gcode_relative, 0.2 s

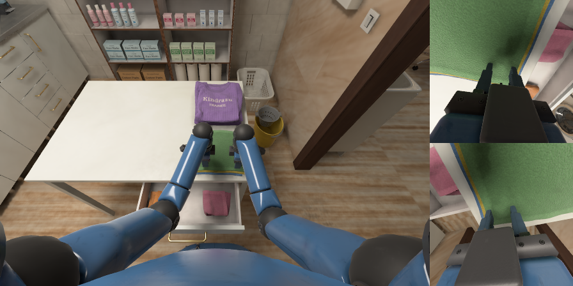R 524 -110 838, 1 0 -100, 100 -6 1, 39. L 531 44 839, 1 0 -100, -100 1 -1, 38. Base. Head 0 55. Camera 102 0 1598, 57 0 -82, 0 -100 0

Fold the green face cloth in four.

T1 G91 G1 X-13.1 Y-2.2 Z-2.1 A0.0 B0.2 C-0.4 S39.5
T2 G91 G1 X-11.2 Y1.5 Z-2.3 A0.0 B0.4 C0.1 S38.4
